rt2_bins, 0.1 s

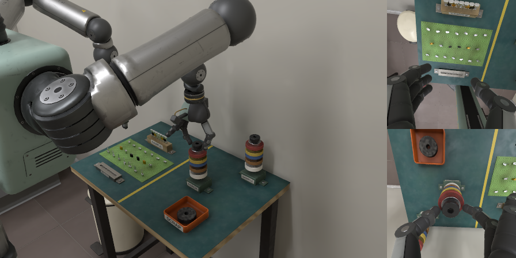R 519 -92 919, 0 -1 -100, -8 100 -1, 42, tips 0 -31 145, 23 100 131, 0 29 147, -23 101 130. L 435 209 934, -1 0 -100, 0 -100 0, 74, tips 0 46 145, 23 -46 146, 0 -45 147, -23 -45 146. Base. Camera -189 -775 1530, 62 61 -50, 68 -73 -5

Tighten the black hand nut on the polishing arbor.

0 128 128 128 126 129 170 171 128 128 128 128 128 128 128 128 128 128 128 128 128 128 128 128 128 128 105 128 128 128 128 128 128 128 128 128 128 128 128 128 128 128
